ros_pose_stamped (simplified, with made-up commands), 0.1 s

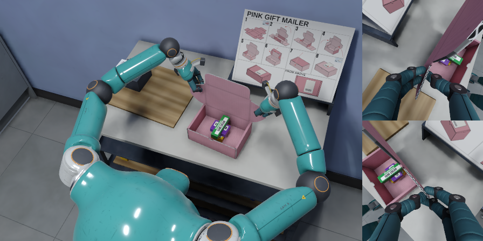R 589 -116 1033, 24 33 -91, 82 -57 0, 0, tips 0 0 142, 12 10 145, -12 2 145. L 590 156 1032, 21 -36 -91, -86 -51 1, 0, tips 0 12 144, 12 -1 144, -12 -7 147. Base. Camera -239 -370 2129, 47 37 -80, 52 -85 -8
right_pose: {position: {x: 0.5895, y: -0.1157, z: 1.0325}, orientation: {x: -0.867, y: -0.452, z: -0.186, w: 0.096}}
right_gripper: {position: 0.0000}
right_thumb: {thumb_x: 0.0000, thumb_y: -0.0001, thumb_z: 0.1420}
right_index: {index_x: 0.0115, index_y: 0.0103, index_z: 0.1446}
right_middle: {middle_x: -0.0115, middle_y: 0.0015, middle_z: 0.1449}
left_pose: {position: {x: 0.5899, y: 0.1560, z: 1.0318}, orientation: {x: 0.849, y: -0.484, z: 0.185, w: 0.109}}
left_gripper: {position: 0.0000}
left_thumb: {thumb_x: 0.0000, thumb_y: 0.0117, thumb_z: 0.1442}
left_index: {index_x: 0.0115, index_y: -0.0014, index_z: 0.1439}
left_middle: {middle_x: -0.0115, middle_y: -0.0074, middle_z: 0.1466}
base: {forward: 0.0000, left: 0.0000, turn_left: 0.000}

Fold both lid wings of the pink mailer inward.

right_pose: {position: {x: 0.5847, y: -0.1128, z: 1.0323}, orientation: {x: -0.892, y: -0.400, z: -0.194, w: 0.084}}
right_thumb: {thumb_x: 0.0000, thumb_y: 0.0147, thumb_z: 0.1330}
right_index: {index_x: 0.0115, index_y: -0.0028, index_z: 0.1385}
right_middle: {middle_x: -0.0115, middle_y: -0.0137, middle_z: 0.1373}
left_pose: {position: {x: 0.5843, y: 0.1539, z: 1.0313}, orientation: {x: 0.883, y: -0.418, z: 0.193, w: 0.094}}
left_thumb: {thumb_x: 0.0000, thumb_y: -0.0082, thumb_z: 0.1333}
left_index: {index_x: 0.0115, index_y: 0.0102, index_z: 0.1377}
left_middle: {middle_x: -0.0115, middle_y: 0.0132, middle_z: 0.1362}
base: {forward: -0.0001, left: -0.0002, turn_left: 0.000}
